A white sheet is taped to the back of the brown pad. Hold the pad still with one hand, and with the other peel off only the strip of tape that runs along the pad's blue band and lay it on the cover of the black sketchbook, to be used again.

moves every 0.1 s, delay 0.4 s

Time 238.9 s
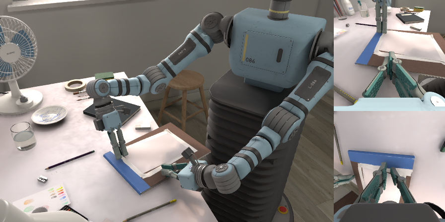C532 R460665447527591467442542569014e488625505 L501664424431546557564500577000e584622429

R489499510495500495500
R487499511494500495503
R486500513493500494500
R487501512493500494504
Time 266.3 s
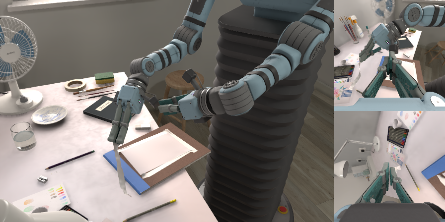C532 R468623415474555420517584552001e519586509 L501604424432547556564500577000e584560429

hold
hold
hold
hold
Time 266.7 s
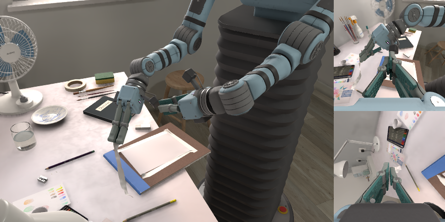C532 R468623415474555420517584552001e519586509 L501604424432547556564500577000e584560429

hold
hold
hold
R499499503500501500500
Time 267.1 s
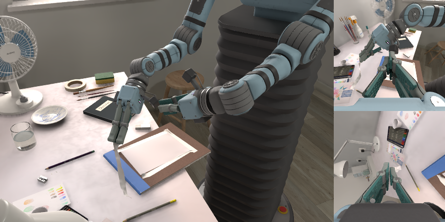C532 R468623415474555420517584552001e519586509 L501604424432547556564500577000e584560429

R497498506500502499500
R493498511501504499500
R490498516501506498500
R487498521502508497500
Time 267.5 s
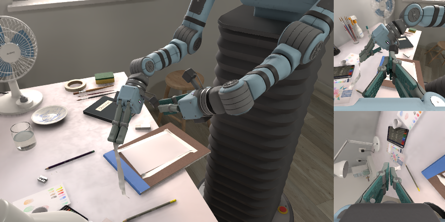C532 R468623415474555420517584552001e519586509 L501604424432547556564500577000e584560429

R484498526502509497500
R481497530503511497500
R479497533503512496500
R477497537503514495500
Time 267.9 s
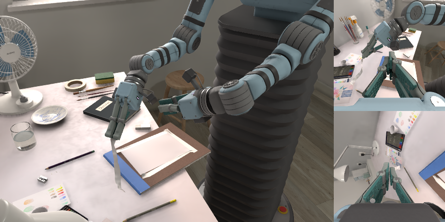C532 R465622420470556423522583552001e518587512 L501604424432547556564500577000e584560429

R476497541503515495500
R475497544504516495500
R474497547504517495500
R475497549504517495500
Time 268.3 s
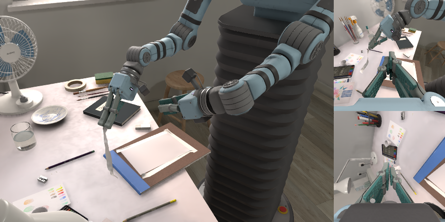C532 R457621433462561430534579551001e515587520 L501604424432547556564500577000e584560429

R475496551505518494500
R476496552505518494500
R476496554505519494500
R479497554505518494500
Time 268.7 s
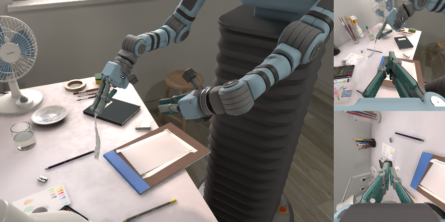C532 R447620451453567443551574545001e510584531 L501604424432547556564500577000e584560429

R480496555505518494500
R482496553505518495500
R483496552505518495500
R486497551504517495500
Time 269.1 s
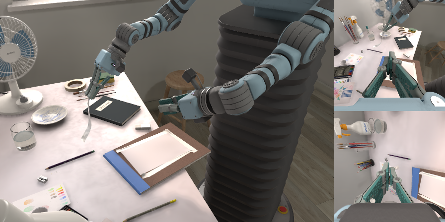C532 R437619472447575460567566535001e502576543 L501604424432547556564500577000e584560429

R487497550504516495500
R488497546504514495500
R490496542504513495500
R491497539504513495500
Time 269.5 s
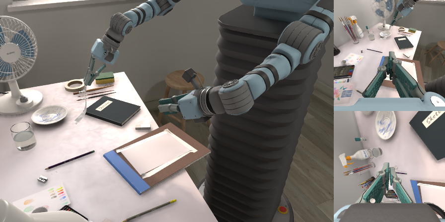C532 R430617493445581477578559521001e495565555 L501603424432547556564500577000e584560429

R493497534503511496500
R494498528503509497500
R495498522503507498500
R497498516502506498500
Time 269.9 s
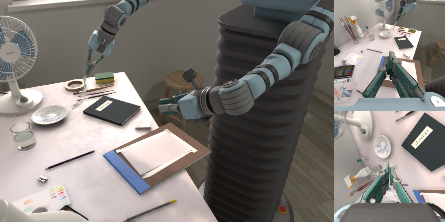C532 R425616511448585491585553508001e490551562 L501603424432547556564500577000e584560429

R499498511
R500499505
hold
hold
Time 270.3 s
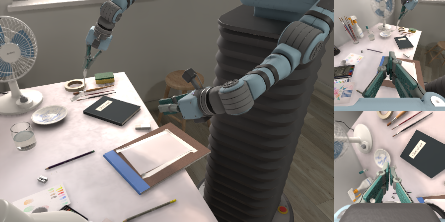C532 R422615522451587500587549499001e487543564 L501604424432547556564500577000e584560429

hold
hold
R501499500
R502498501
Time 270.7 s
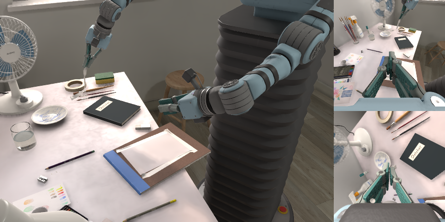C532 R422615524451587501587549498001e486540565 L501604424432547556564500577000e584560429

R502498501
hold
hold
hold
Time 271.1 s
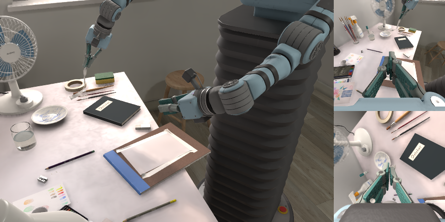C532 R422615524451587501587549498001e486540565 L501604424432547556564500577000e584560429

hold
hold
hold
hold
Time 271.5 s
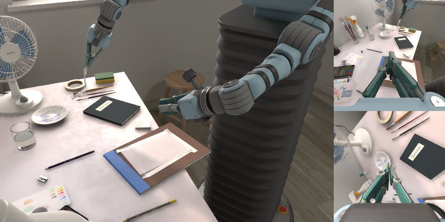C532 R423615524451587501587549498001e486538565 L501603424432547556564500577000e584560429

hold
hold
hold
hold
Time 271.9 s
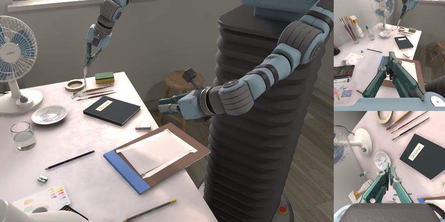C532 R423615524451587501587549498001e486538565 L501603424432547556564500577000e584560429

hold
hold
hold
hold
